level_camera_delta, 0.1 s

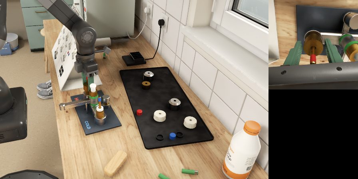R -168 591 890, 0 100 0, 54 0 -84, 47. Base. Camera 670, 2 56 83, 100 -4 0

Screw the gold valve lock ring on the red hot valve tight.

R501500500500450500500 B500500500
